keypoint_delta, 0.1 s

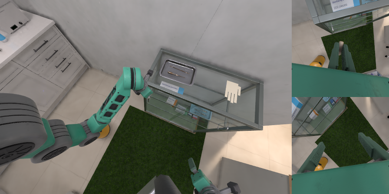R 250 545 -162, 27 94 21, 61 1 -79, 104. L 11 545 250, 27 94 21, 60 0 -80, 10. Base. Camera 1664, 0 93 36, 100 0 0

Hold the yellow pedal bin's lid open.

R500500500500500501500500501 L500500500493499508506499492 B447537463
